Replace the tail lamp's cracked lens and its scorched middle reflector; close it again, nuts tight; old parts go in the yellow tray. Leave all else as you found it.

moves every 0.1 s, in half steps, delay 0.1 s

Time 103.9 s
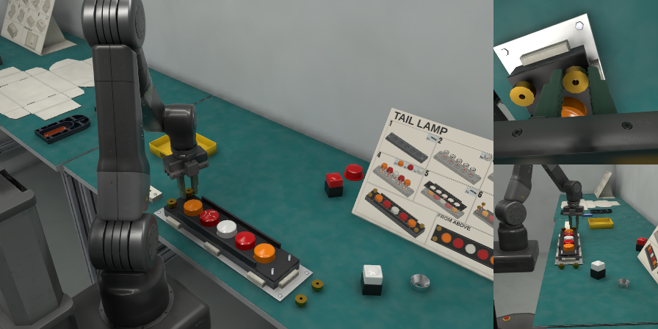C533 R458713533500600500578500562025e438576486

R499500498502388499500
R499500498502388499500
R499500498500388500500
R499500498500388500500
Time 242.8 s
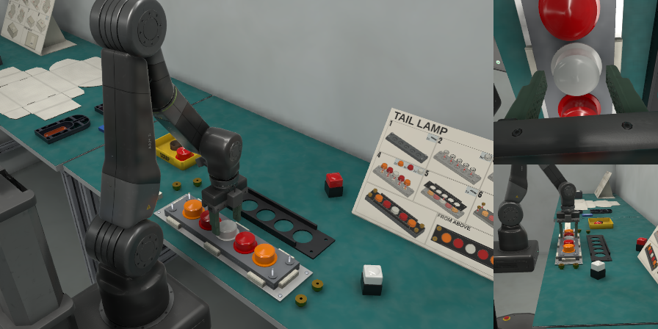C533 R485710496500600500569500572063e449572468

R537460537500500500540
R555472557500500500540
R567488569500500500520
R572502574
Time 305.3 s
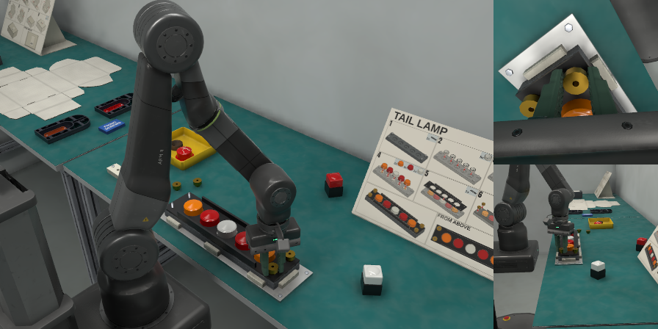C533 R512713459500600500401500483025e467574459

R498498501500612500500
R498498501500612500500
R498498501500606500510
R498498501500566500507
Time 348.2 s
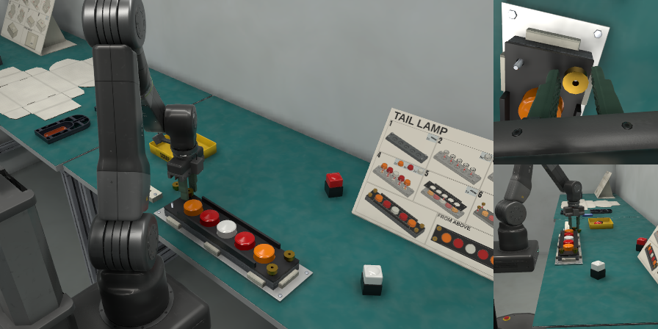C533 R458713533500600500535500594033e438576487

R500500500502388499500
R499498498502396499500
R499498498500434500500
R502500499500476500500
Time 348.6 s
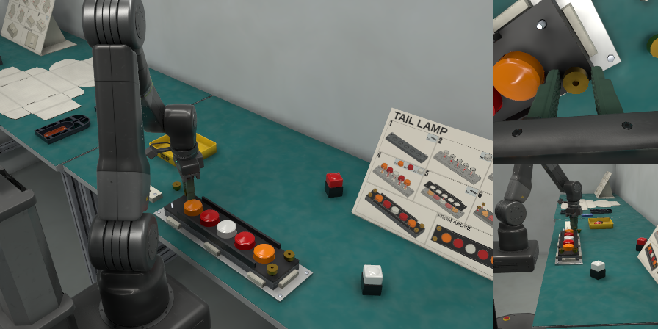C533 R458713533500600500460500592033e438576487

R502500499500496500500
R499498498500500500468
R499498498
hold
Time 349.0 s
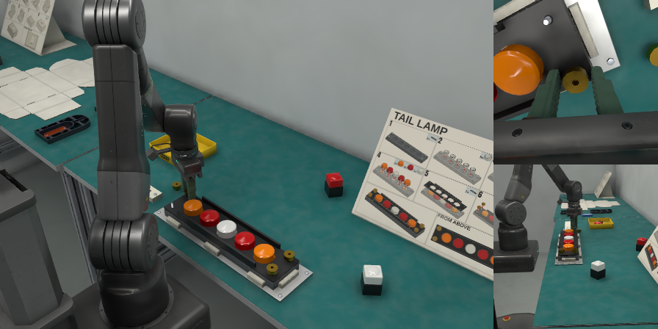C533 R458713533500600500456500590032e438576487

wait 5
R500502500
hold
hold
R500502500500546500500
R502502499500592500500
R502502499500612500500
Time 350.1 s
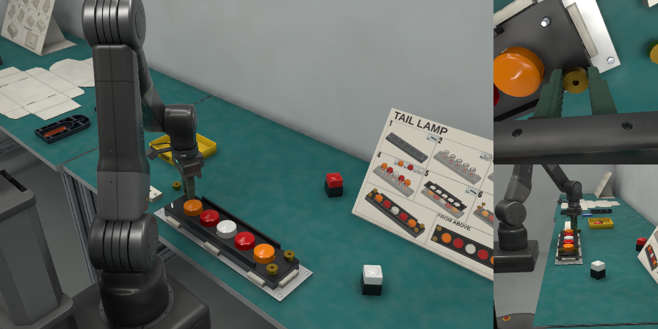C533 R458713533500600500467500594025e438576487

R500502500500614500500
R500502500500614500500
R500502500500614500500
R500502500500614500500
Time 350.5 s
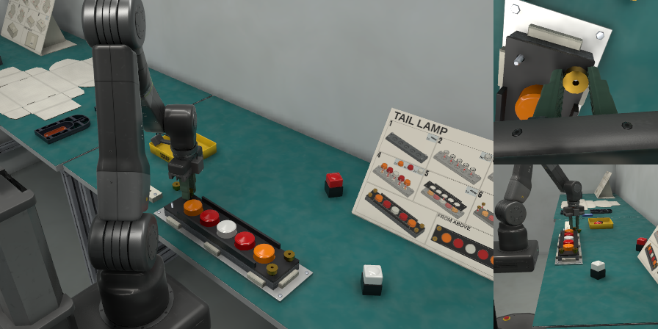C533 R458713533500600500547500588025e438576487

R500502500500614500500
R500502500500614500500
R500502500500614500500
R502502499500614500500
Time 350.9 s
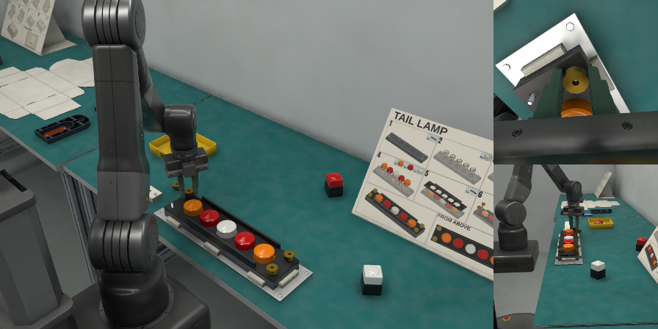C533 R458713533500600500599500514025e438576487

R502502499500614500500
R502502499500614500500
R500502500500614500500
R500502500500614500500
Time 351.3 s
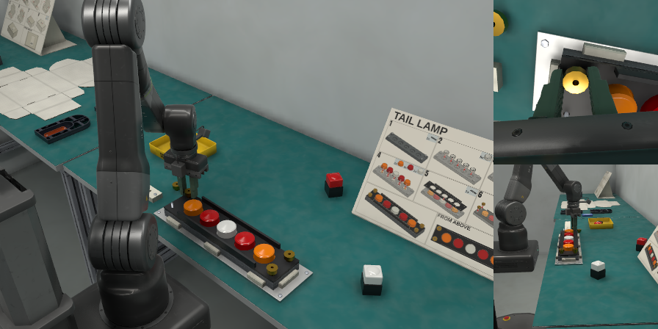C533 R458713533500600500583500444025e438576487

R502502499500614500500
R502502499500614500500
R502502499500614500500
R502502499500614500500
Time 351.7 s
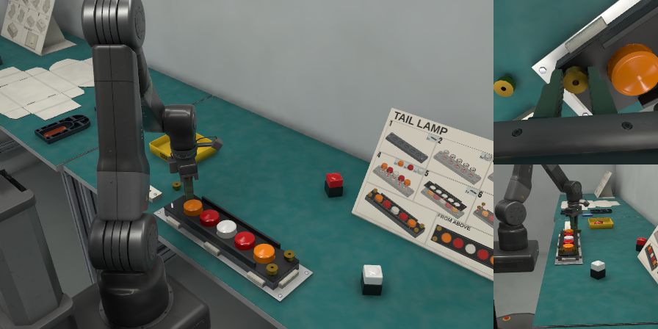C533 R458713533500600500515500401025e438576487

R502502499500614500500
R502502499500614500500
R502502499500614500500
R502502499500614500500
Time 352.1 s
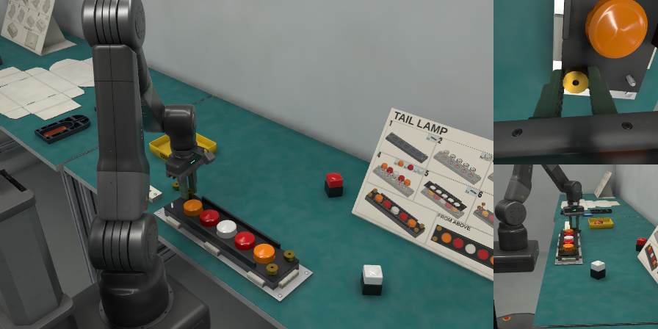C533 R458713533500600500429500430025e438576487

R502502499500606500510
R502502499500568500507
R502502499500526500500
hold
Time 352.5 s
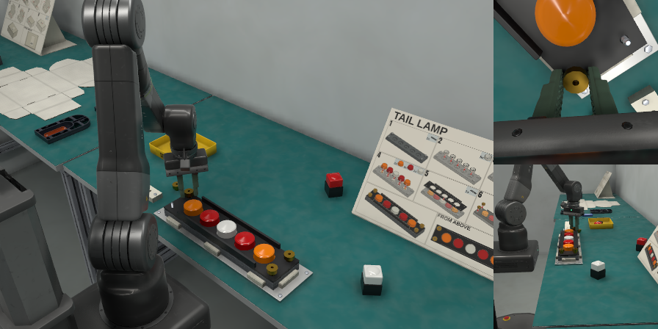C533 R458713533500600500402500481035e438577487

R499498498500494500500
R499498498500454500500
R499500498500412500500
R500500500501392502500
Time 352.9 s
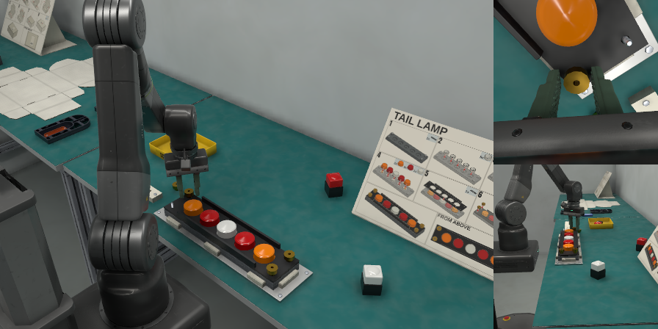C533 R458713533500600500405500470032e438577487

R500500500501388502500
R501498498502388499500
R499498498502388499500
R499500498500388500500
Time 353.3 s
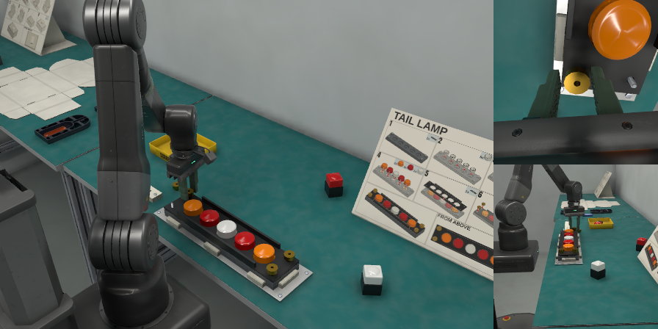C533 R458713533500600500466500406032e438576487

R500500500500386500500
R502500499500386500500
R501498498500388500500
R499498498500388500500
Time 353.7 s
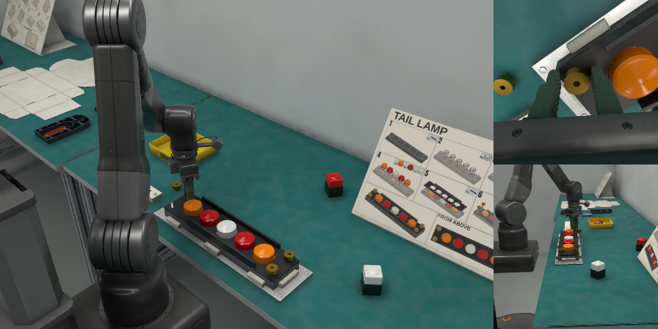C533 R458714533500600500538500407032e438577487

R499500498500388500500
R499500498500388500500
R499500498500388500500
R500498500500388500500
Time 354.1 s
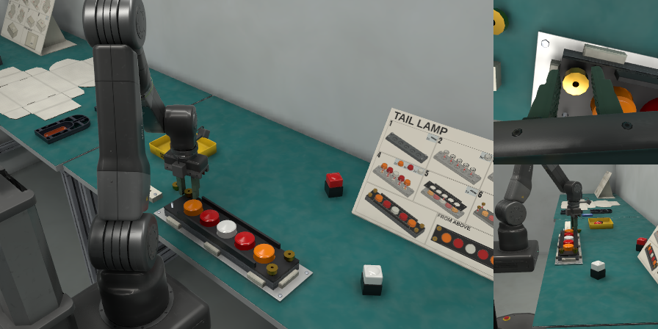C533 R458714533500600500594500465032e438577487

R502498499502388499500
R501500498502388499500
R499500498500388500500
R500500500500386500500
